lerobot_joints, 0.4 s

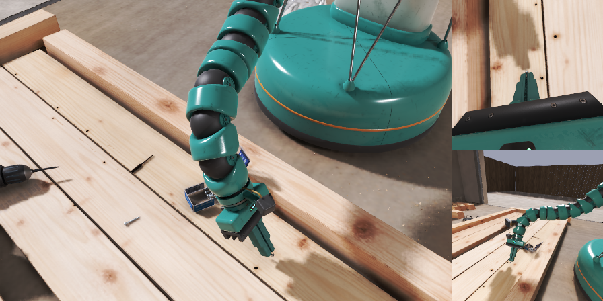R joints -23 16 0 9 31 -26 99, 622 196 74, -8 52 -85, 99 15 0, 2. Torso joints 73. Camera 975 429 749, -52 -49 -70, -69 73 -1
{"j1.pos": -22.5, "j2.pos": 15.8, "j3.pos": 0.0, "j4.pos": 9.3, "j5.pos": 31.4, "j6.pos": -25.9, "j7.pos": 99.0, "grip.pos": 2, "t1.pos": 72.7}

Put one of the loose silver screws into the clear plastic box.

{"j1.pos": -16.9, "j2.pos": 11.9, "j3.pos": 1.8, "j4.pos": 17.0, "j5.pos": 34.0, "j6.pos": -32.7, "j7.pos": 103.1, "grip.pos": 0, "t1.pos": 72.7}
